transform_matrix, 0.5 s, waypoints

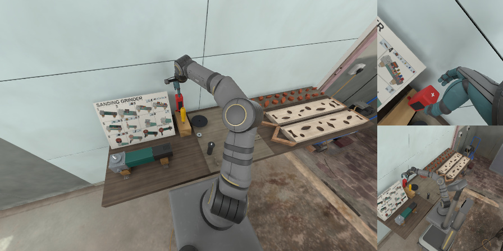R 617 35 259, -1 1 -100, 100 2 -1, 60, tips 13 3 104, 18 75 106, 3 75 105. Base. Camera 15 137 675, 63 -17 -76, -27 -96 0
matrix: -0.019 1.000 -0.006 0.617 1.000 0.019 0.007 0.035 0.007 -0.006 -1.000 0.259; gripper: 0.060; thumb: 0.013 0.003 0.104; index: 0.018 0.075 0.106; middle: 0.003 0.075 0.105
base: 0.000 0.000 0.000

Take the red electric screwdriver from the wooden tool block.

matrix: -0.009 1.000 -0.004 0.627 1.000 0.009 0.003 0.028 0.003 -0.004 -1.000 0.248; index: 0.018 0.075 0.105; middle: 0.004 0.075 0.105
